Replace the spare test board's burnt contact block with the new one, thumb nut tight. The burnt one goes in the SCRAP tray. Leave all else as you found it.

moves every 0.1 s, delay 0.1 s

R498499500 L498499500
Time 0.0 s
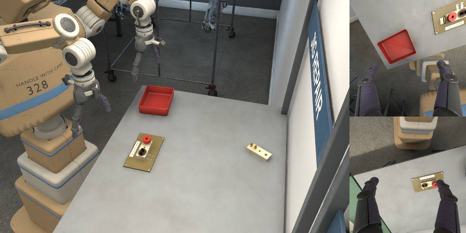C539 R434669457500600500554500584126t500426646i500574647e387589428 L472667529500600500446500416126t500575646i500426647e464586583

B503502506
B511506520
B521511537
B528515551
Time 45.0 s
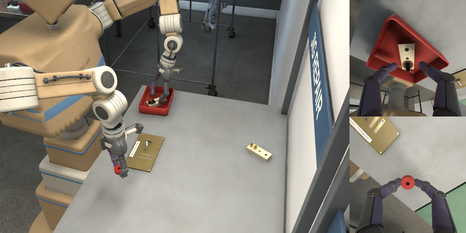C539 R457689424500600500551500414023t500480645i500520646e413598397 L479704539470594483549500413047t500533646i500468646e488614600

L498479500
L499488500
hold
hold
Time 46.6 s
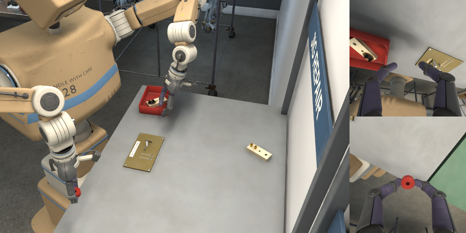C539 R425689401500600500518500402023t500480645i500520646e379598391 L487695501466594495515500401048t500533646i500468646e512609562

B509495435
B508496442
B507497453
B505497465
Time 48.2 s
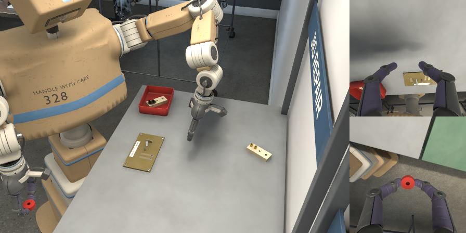C539 R400689392500600500494500400023t500480645i500520646e349598395 L517695471485599505466500406048t500533646i500468646e522606520

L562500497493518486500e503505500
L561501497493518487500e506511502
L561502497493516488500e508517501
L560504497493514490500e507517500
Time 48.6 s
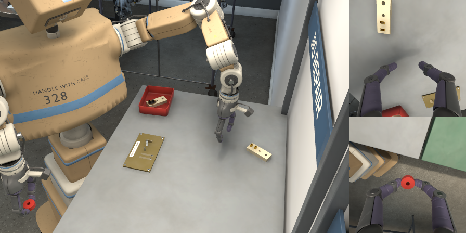C539 R400689392500600500494500400023t500480645i500520646e349598395 L544695469503600497443499418048t500533646i500468646e523608521

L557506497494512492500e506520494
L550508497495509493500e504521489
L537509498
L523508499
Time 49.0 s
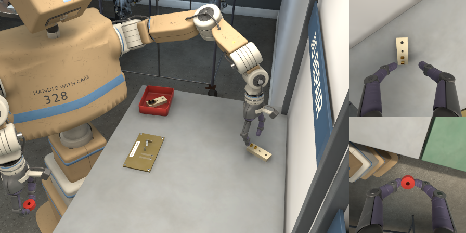C539 R400689392499600500494500400023t500480645i500520646e349598395 L568699468511599489431500428048t500533646i500468646e526616519

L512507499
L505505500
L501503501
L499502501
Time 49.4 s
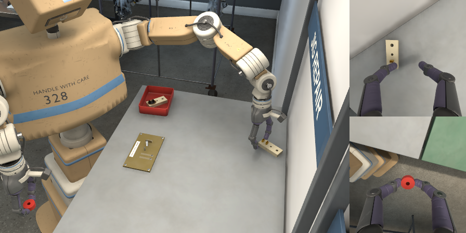C539 R400689392499600500494500400023t500480645i500520646e349598395 L573702467512599488431500428048t500533646i500468646e525620514

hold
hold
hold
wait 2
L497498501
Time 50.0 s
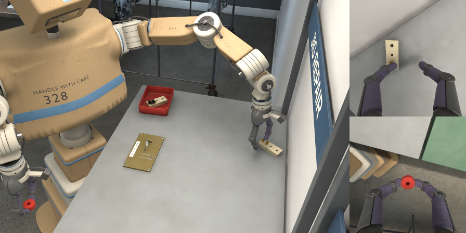C539 R400689392499600500494500400023t500480645i500520646e349598395 L573703467512599488431500428048t500533646i500468646e526621515

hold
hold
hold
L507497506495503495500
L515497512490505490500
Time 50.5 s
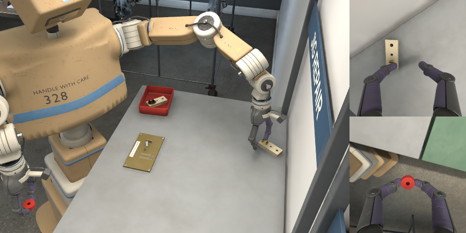C539 R400689392499600500494500400023t500480645i500520646e349598395 L573703467512599488431500428048t500533646i500468646e526621515

L517498514488505489500
L515498512488504490500
L511499508492502493500
L506499505496501496500
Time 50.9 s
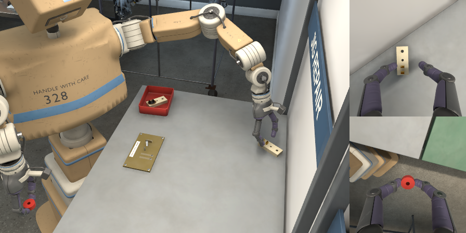C539 R400688392500600500494500400023t500480645i500520646e349598395 L580702472525593472426500433048t500533646i500468646e530621534

L503500503
L501499502
L500499501
hold
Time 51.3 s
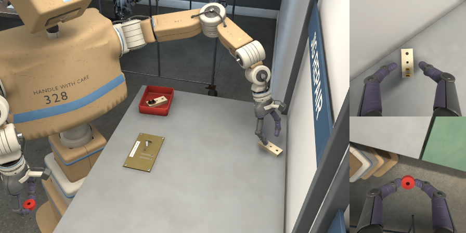C539 R400689392499600500494500400023t500480645i500520646e349598395 L583703473528591468425500434048t500533646i500468646e531623538

hold
hold
L499503500
L500508500
